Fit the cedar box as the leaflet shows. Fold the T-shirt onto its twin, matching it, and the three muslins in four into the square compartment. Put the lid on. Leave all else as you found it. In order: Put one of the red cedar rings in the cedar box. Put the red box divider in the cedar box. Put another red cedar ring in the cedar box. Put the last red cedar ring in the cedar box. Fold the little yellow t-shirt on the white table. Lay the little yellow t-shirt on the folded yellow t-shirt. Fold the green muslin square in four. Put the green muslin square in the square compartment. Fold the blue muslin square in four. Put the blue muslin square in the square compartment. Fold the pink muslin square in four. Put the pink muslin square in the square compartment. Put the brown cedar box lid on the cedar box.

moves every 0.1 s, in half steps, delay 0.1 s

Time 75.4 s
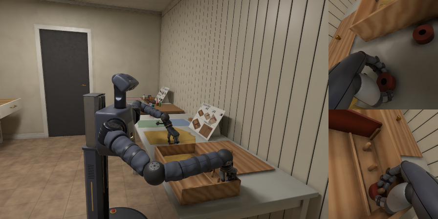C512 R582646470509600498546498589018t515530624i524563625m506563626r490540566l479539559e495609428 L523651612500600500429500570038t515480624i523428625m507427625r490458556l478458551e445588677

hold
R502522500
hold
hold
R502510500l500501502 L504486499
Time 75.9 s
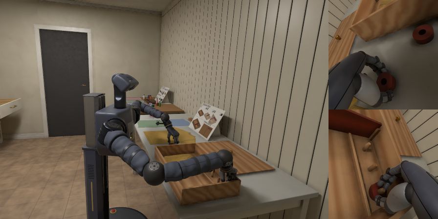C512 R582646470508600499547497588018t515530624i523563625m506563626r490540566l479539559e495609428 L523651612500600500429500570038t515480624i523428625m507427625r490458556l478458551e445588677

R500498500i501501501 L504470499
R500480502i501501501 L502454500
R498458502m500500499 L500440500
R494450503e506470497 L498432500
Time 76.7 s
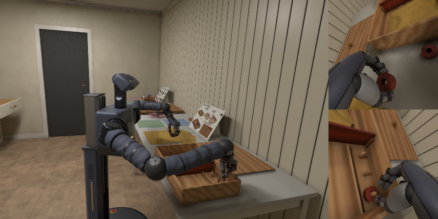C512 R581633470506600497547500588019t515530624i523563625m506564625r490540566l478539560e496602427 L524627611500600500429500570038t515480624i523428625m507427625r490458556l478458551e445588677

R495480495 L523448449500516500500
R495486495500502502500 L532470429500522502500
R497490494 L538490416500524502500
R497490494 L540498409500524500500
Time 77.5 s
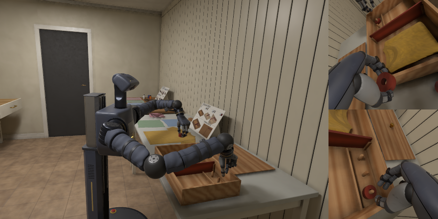C512 R579627467504600497548500588019t515530624i523563625m506564625r490540566l478539560e495600426 L539619576500600501458499591038t515480624i524428625m507427625r490458556l478458551e490583665

R497490494502502500500 L541500411498524498500
R495490495 L537500412500524498500
R495488497 L537500410500526500500
R495488497500500502500 L539500410500526500500e571494420
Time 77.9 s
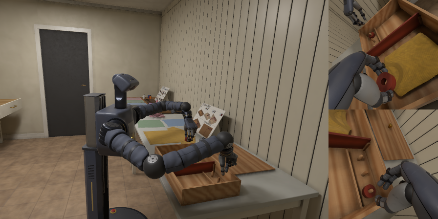C512 R578624466504600498549499587019t515530624i523563625m506564625r490540566l478539560e495599425 L547619556499600501476499597038t515480624i523428625m507427625r490458556l478458551e509582649

R497490494500502502500 L539500412498526498500
R497490494500502502500 L539500412498526498500
R495488495 L539502412500526500500
R495488497 L539500412500524498500
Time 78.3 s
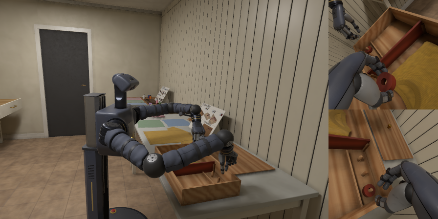C512 R577622465503600498550500587019t515530624i523563625m506564625r490540566l478539560e494598424 L556619536499600500497500600038t515480624i523428625m507427625r490458556l478458551e522583629

R495490495500502502500 L539500410500524498500
R495490495 L539498410500526498500e529498391
R497488494 L539500412500526500500e521496382
R495488495502502500500 L538504416500524500500e512504378
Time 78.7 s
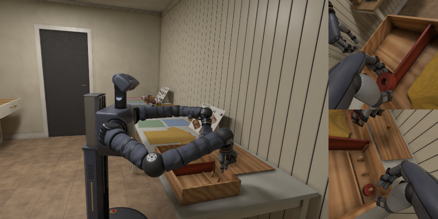C512 R576620464502600499551500586019t515530624i523563625m506564625r490540566l478539560e494597424 L564619518500600501514500599038t515480624i523428625m507427625r490458556l478458551e528583611

R495490495 L535512425500522498500e503508382
R495490497500502502500 L528526444500518498500e496512401
R495486497 L521538462498514498500e495512426
R496488499 L517542481498508498500
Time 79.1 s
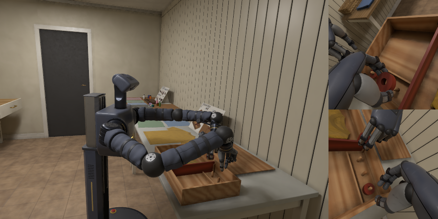C512 R575618463501600499552500585019t515530624i523563625m506564625r490540566l478539560e493596423 L570624503499600500530500595038t515480624i523428625m507427625r490458556l478458551e529585585

R496488499 L511538492500504498500
R495490497500502502500 L508536497500504500500
R497488494 L506534497500504500500
R497490494 L506534497
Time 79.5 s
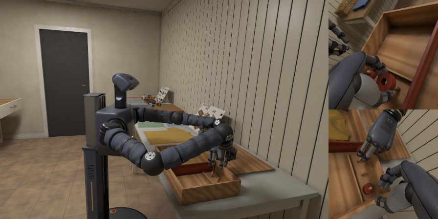C512 R574615462500600500553500585019t515530624i523563625m506564625r490540566l478539560e493595423 L573633501500600500534500594038t515480624i523428625m507427625r490458556l478458551e528590576

R495490497 L504534497500502498500
R495490497 L504526499
R497492496502502500500 L504516499500502500500
L502508500
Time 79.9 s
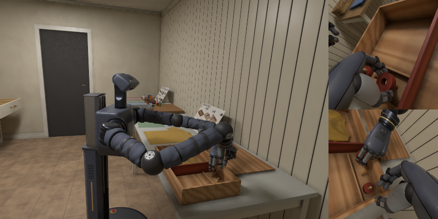C512 R574613461500600500553500585019t515530624i523563625m506564625r490540566l478539560e493594422 L574639501500600500536500593038t515480624i523428625m507427625r490458556l478458551e527593574

hold
hold
Lt502491499i500504500r500499500
hold
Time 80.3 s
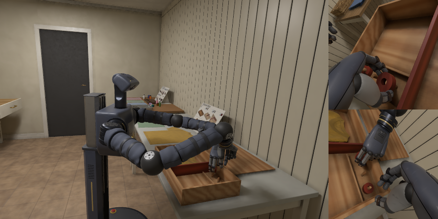C512 R574613461500600500554499584019t515530624i523563625m506564625r490540566l478539560e492594422 L574640501500600500536500593038t515480624i524428625m507427625r490458556l478458551e527593573

hold
L500500500
L500502502
L503504504
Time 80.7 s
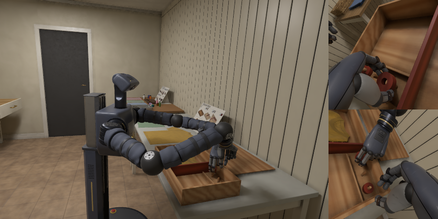C512 R574613461500600500554499584019t515530624i523563625m506564625r490540566l478539560e492594422 L574640501500600500536500593038t516479624i524428626m507427625r490457556l478458551e527593573

L503506504
L500510502t499491498m499504498
L500512502
L500512502
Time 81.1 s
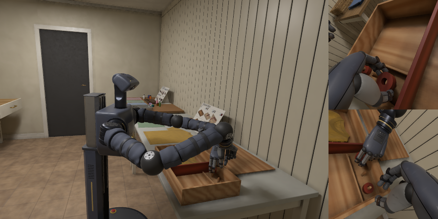C512 R574613461500600500554499584019t515530624i523563625m506564625r490540566l478539560e492594422 L575642501500600500536500593037t515479624i524428626m506426624r490457556l478458551e527594573

L500512500
L500512500
L500510500
L500510500
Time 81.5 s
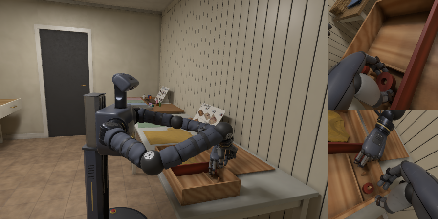C512 R574613461500600500554499584019t515530624i523563625m506564625r490540566l478539560e492594422 L575644501500600500536500593037t515479624i524428626m506426624r490457556l478458551e527595573

L500512500
L500512500
L500510500
L500512500
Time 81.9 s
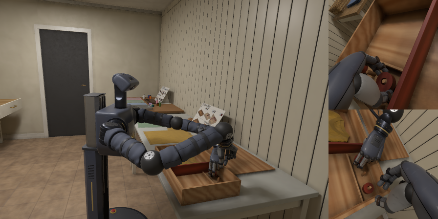C512 R574613461500600500554499584019t515530624i523563625m506564625r490540566l478539560e492594422 L575647501500600500536500593037t515479624i524428626m506426624r490457556l478458551e527597573

L500512500
L500510500
hold
L498502500
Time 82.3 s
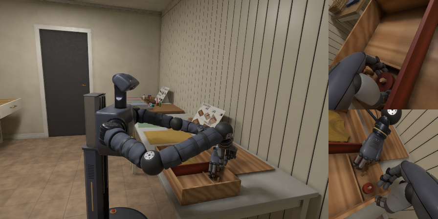C512 R574613461500600500554499584019t515530624i523563625m506564625r490540566l478539560e492594422 L575649501500600500536500593037t515479624i524428626m506426624r490457556l478458551e526598572

hold
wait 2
Lt501484497i499509498m501508498r500500501l501500501
L500502502t502473493i498514497m500513497
L500504502t503470491i498515496m500514496
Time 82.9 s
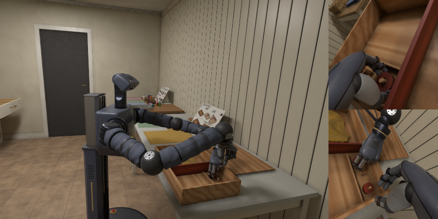C512 R574613461500600500554499584019t515530624i523563625m506564625r490540566l478539560e492594422 L575649501500600500536500593037t515479624i524428626m506427624r490457556l478458551e526598572

L500504500t503469491i498516496m500516496r500500499
L500504500i498517495m500516495
L500506500l500500499
L500508500t502469490i498516496
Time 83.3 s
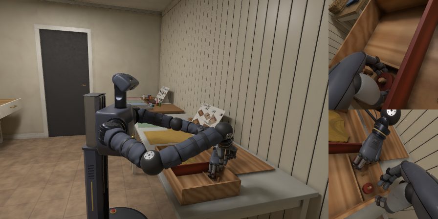C512 R574613461501600500554499584019t515530624i523563625m506564625r490540566l478539560e492594422 L575650501500600500536500593035t515478624i524429625m507427625r490457556l479458551e526598572

L500510500
L500512500
hold
L500512500
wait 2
L500508500
L500506500
L500502500
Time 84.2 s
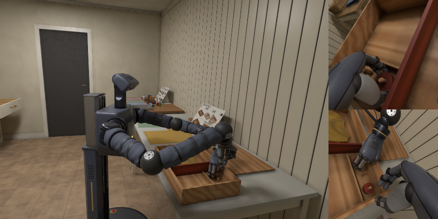C512 R573613461501600500554499584019t515530624i523563625m506564625r490540566l478539560e492594422 L575650501500600500536500593035t515478624i524429625m507428625r490457556l478458551e526598572

L500500500
L500496500
L500494500
hold
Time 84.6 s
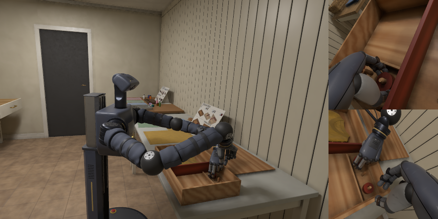C512 R574613461500600500554499584019t515530624i523563625m506564625r490540566l478539560e492594422 L575649501500600500536500593035t515478624i524429625m507427625r490457556l478458551e526598572

hold
hold
L500496500
hold
L498494500
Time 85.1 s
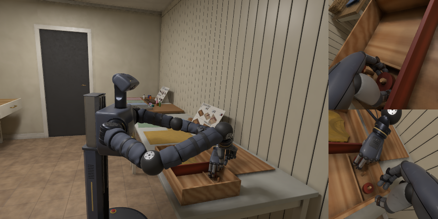C512 R574613461500600500554499584019t515530624i523563625m506564625r490540566l478539560e492594422 L575649501500600500536500593035t515479624i524429625m507427625r490457556l478458551e526598572

Lt504469490
hold
hold
L500494500t502473492i498514496m499513496
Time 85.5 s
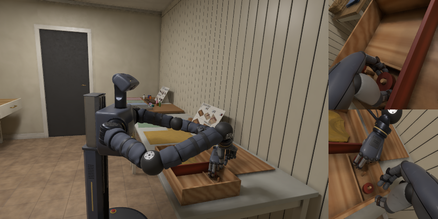C512 R574613461500600500554499584019t515530624i523563625m506564625r490540566l478539560e492594422 L575648501500600500536500593035t516478624i524429625m507428625r490457556l478458551e527597573

L500486500t502477494i498512497m500511497
L500480500t502479494i498511497m500510497
L500478500t501481496i498510498m500509498
L500480500t501482496
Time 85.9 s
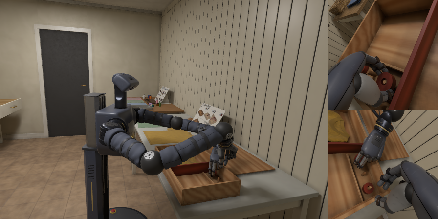C512 R574613461500600500554499584019t515530624i523563625m506564625r490540566l478539560e492594422 L575645501500600500536500593036t516479624i524429625m507427625r490457556l478458551e527596573

L500486500t501483496i499509498m500508498
L500502502
L500518502t501484497m500507498
L500526500i499508498
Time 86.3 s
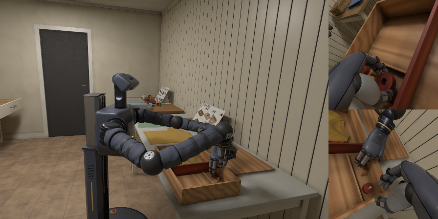C512 R574613461500600500554499584019t515530624i523563625m506564625r490540566l478539560e492594422 L575645501500600500536500593036t516479624i524429625m506427625r490457556l478458551e527596573

L498524498e501506496
L498518500
L500512502t501484497
L500508502
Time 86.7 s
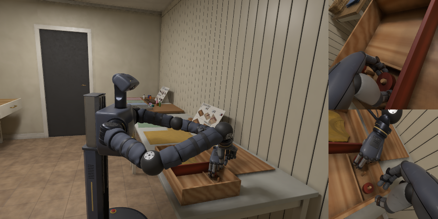C512 R574613461500600500554499584019t515530624i523563625m506564625r490540566l478539560e492594422 L575649501500600500536500593037t515480624i524429625m506427625r490457556l478458551e527597573

hold
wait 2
Lt500492499i499504499m500503499
Lt500500499i500501500m500501500
Lt500501500i500498500m500498500
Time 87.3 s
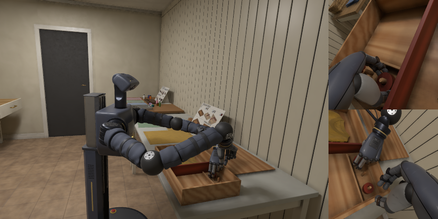C512 R574613461500600500554499584019t515530624i523563625m506564625r490540566l478539560e492594422 L575649501500600500536500593037t515480625i524429625m506427625r490457556l478458551e527597572

Lt500502500i500497500m500497500
Lt500503500i500496500m500496500
hold
Li500498500m500499500r500502502l500501501
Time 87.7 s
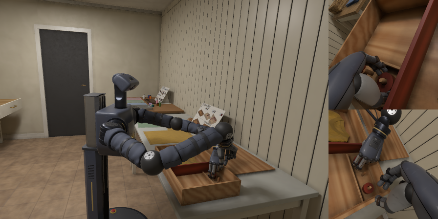C512 R574613461500600500554499584019t515530624i523563625m506564625r490540566l478539560e492594422 L575649501500600500536500593043t515483624i524426625m506424625r490457556l478458551e527597572

Lt500500501r500502506l500502505
Lt500499500l500502504
Ll500500504
L500494500r500500502l501501504
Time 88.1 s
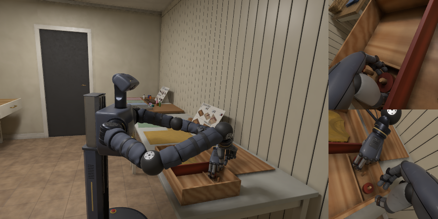C512 R574613461500600500554499584019t515530624i523563625m506564625r490540566l478539560e492594422 L575649501500600500536500593045t515484625i524424625m506423625r490460561l478460555e527597572

L500486500r500500502l501501504
L500480500r500500502
L498478500r500500502
L498482500r500500502l500500501
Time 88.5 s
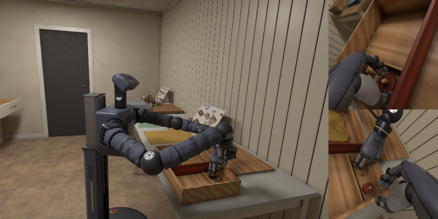C512 R574613461500600500554499584019t515530624i523563625m506564625r490540566l478539560e492594422 L575647501500600500536500593045t515483624i524424625m506423625r490460564l479461559e527596573

L500490500r500500502
hold
hold
hold
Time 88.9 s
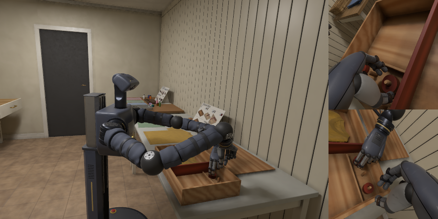C512 R574613461500600500554499584019t515530624i523563625m506564625r490540566l478539560e492594422 L575644501500600500536500593045t515483624i524424625m506423625r490460566l479461560e527595573

Lt500492500i500508500m500509500
Lt500488500i500512500m500512500
Lt500488500i500511500m500511500
Lt500497499i499502499m500502499
Lt500499500i500502500m500502500
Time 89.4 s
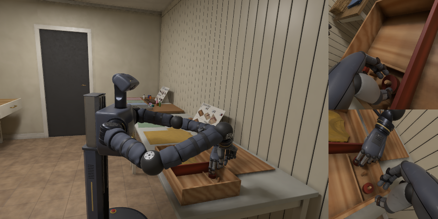C512 R574613461500600500554499584019t515530624i523563625m506564625r490540566l478539560e492594422 L575644501500600500536500593024t515473624i524434625m506434626r490460566l479461560e527595573

Lt500499500m500502500
Lt500493499i500505500m500505499r500500498l500499498
Lt500498500i500501500m500501500r499500500l501500500
Lr500500501
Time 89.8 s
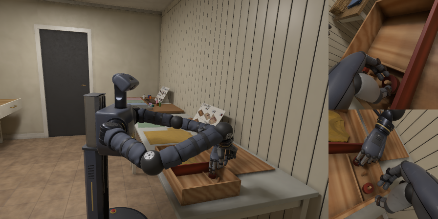C512 R574613461500600500554499584019t515530624i523563625m506564625r490540566l478539560e492594422 L575644501500600500536500593017t515469624i524437625m506437625r490460566l479461559e527595573

Lr500500501l500500501
L500500500
L502502500
L502506500
L500508500
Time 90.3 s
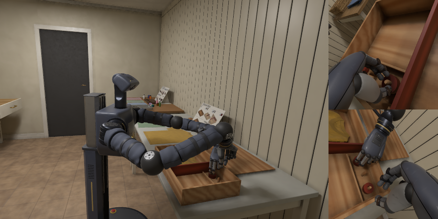C512 R574613461500600500554499584019t515530624i523563625m506564625r490540566l478539560e492594422 L575645501500600500536500593019t515470624i524436625m506436625r490460566l479461560e527595572

L500508500
L500510500
L500510500
L500514500
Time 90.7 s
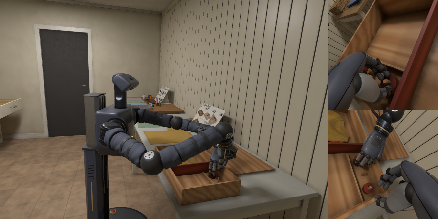C512 R573613461501600500554499584019t515530624i523563625m506564625r490540566l478539560e492594422 L575646501500600500536500593019t515470624i524437625m506436625r490460566l479461560e527596572

L500520500
L500524500
L500526500i500499500
L502528500
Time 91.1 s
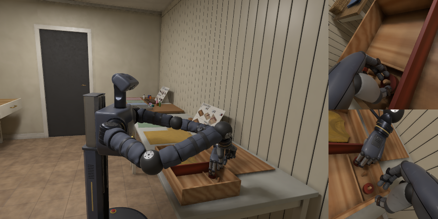C512 R573612461501600500554499584019t515530624i523563625m506564625r490540566l478539560e492594422 L575646501501600500536500593019t515470624i524437625m506437625r490460566l479461560e526596572

L502530500t500500501m500499500
Li500499501
hold
hold
hold
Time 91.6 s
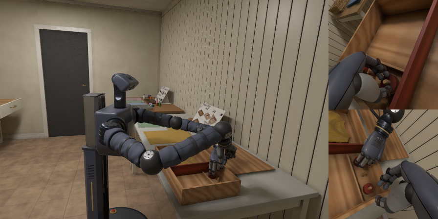C512 R573612461501600500554499584019t515530624i523563625m506564625r490540566l478539560e492594422 L575646501501600500536500593019t515470624i524437625m506436625r490460566l479461560e526596571

L502520502
L502512502i500498500
L502502502
L500494500i500498500
L500492500t499501500
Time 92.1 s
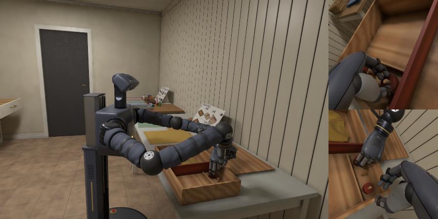C512 R574613461500600500554499584019t515530624i523563625m506564625r490540566l478539560e492594422 L575646501500600500536500593019t515470625i524436625m506436625r490460566l479461560e527596572

Li500501500
hold
hold
Lt500504500i500496500m500496500
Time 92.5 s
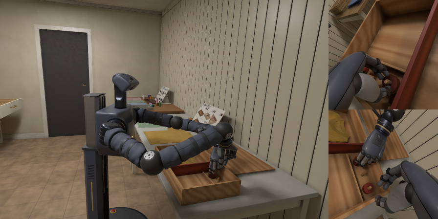C512 R574613461500600500554499584019t515530624i523563625m506564625r490540566l478539560e492594422 L575645501500600500536500593020t515470625i524436625m506436625r490460566l479461560e527596572

Lt500512500i500488500m500488500
Lt500512500i500488500m500488500
hold
hold
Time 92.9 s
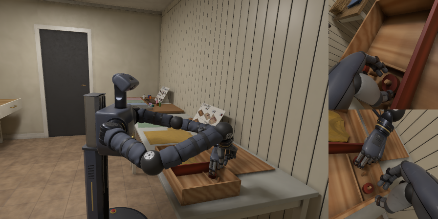C512 R574613461500600500554499584019t515530624i523563625m506564625r490540566l478539560e492594422 L575645501500600500536500593042t514481625i524425625m506424625r490460566l479461560e527596572

hold
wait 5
L498500500
hold
hold
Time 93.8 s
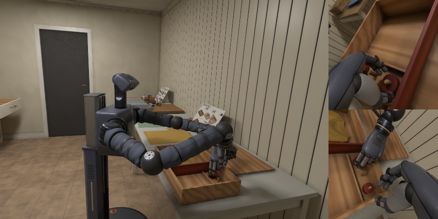C512 R574613461500600500554499584019t515530624i523563625m506564625r490540566l478539560e492594422 L575645501500600500536500593045t514483625i524423625m506423625r490460566l479461560e527596572

hold
L500504502
L500510502
L498512500
L498512500
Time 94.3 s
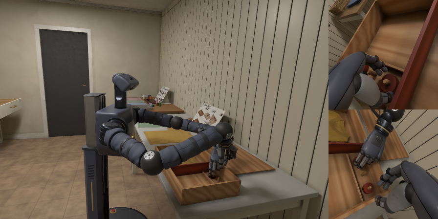C512 R574613461500600500554499584019t515530624i523563625m506564625r490540566l478539560e492594422 L575646501500600500536500593045t514483625i524423625m506423625r490460566l479461560e527596572

L500514500
L500512500
L500506500
L500502500
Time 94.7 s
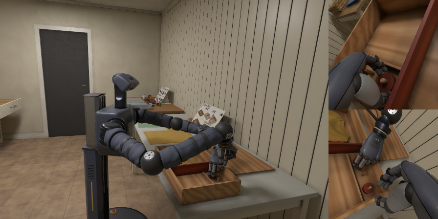C512 R574613461500600500554499584019t515530624i523563625m506564625r490540566l478539560e492594422 L575649501500600500536500593045t514483625i524423625m506423625r490460566l479461560e526598572

hold
hold
Lt501494500i500504500m500504500
Lt501493500i500505500m500505500
Lt500493500i500505500m500505500
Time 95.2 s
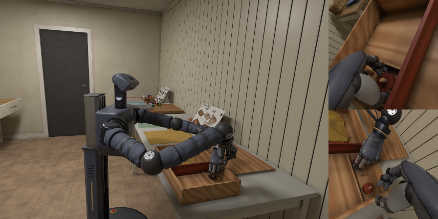C512 R574613461500600500554499584019t515530624i523563625m506564625r490540566l478539560e492594422 L575649501500600500536500593041t515481625i524425625m506425625r490460566l479461560e526598572

Lt500498500i500501500m500501500
Lt500494498i500502499m500502499r500500498l500500499
Lr500500497l500500497
Lt500493499i500503500m500503499r500500497
Lr500500497l501500497
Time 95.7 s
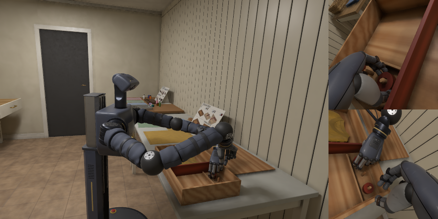C512 R574613461500600500554499584019t515530624i523563625m506564625r490540566l478539560e492594422 L575649501500600500536500593038t515479624i524426625m507425625r490460564l478461558e526598572

hold
hold
hold
L500498500
hold
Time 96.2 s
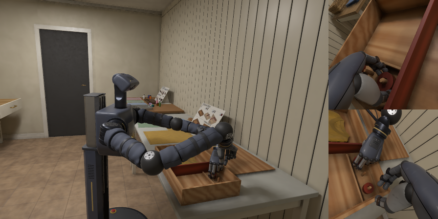C512 R574613461500600500554499584019t515530624i523563625m506564625r490540566l478539560e492594422 L575649501500600500536500593038t515479625i524427626m507425625r490460561l479461556e526598572

L500496500
hold
L500496500t501494499r500499499l500499499
L498496500
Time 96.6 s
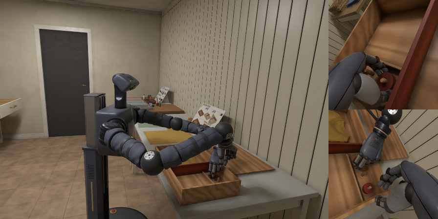C512 R574613461500600500554499584019t515530624i523563625m506564625r490540566l478539560e492594422 L575648501500600500536500593038t515479625i524427626m507425625r490460561l479461556e526597572

hold
hold
hold
L500504502t500497500i500502500m500502500
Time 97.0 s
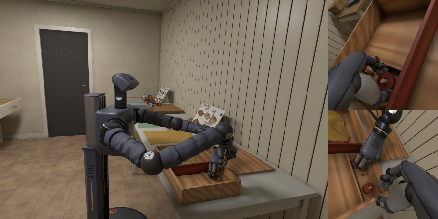C512 R574613461500600500554499584019t515530624i523563625m506564625r490540566l478539560e492594422 L575648501500600500536500593038t515479625i524427626m507425625r490459561l479460555e526597572

L500506502t499500500i500501500m500501500
L500504500t500502500i500498500m500498500
L500502500t500502500i500497500m500497500
Lt500503500i500496500m500496500
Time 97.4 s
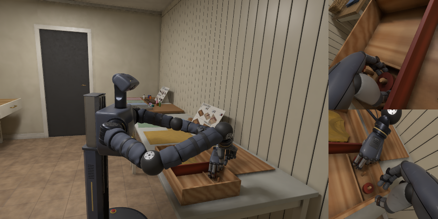C512 R574613461500600500554499584019t515530624i523563625m506564625r490540566l478539560e492594422 L575649501500600500536500593040t515481625i524426626m507425625r490459561l479460555e526598572

Lm500498500r500500501l500500501
Lm500501500r500500502l500500502
Li499500500
Lr500500502l500500502
Lr500500502
Ll500500502
Lr500500502
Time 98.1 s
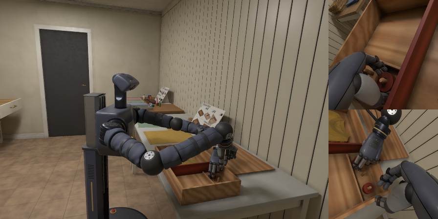C512 R574613461500600500554499584019t515530624i523563625m506564625r490540566l478539560e492594422 L575649501500600500536500593046t515483625i523423626m507423625r490459564l478460558e526598572

Rt500495500i500505500m500505500 L500496500
Rt500487500i500514500m500513500 L500486500l500501501
Rt500479500i500521500m500521500 L500470500r500501501l501501501
Rt500482500i500517500 L500452500e506468501
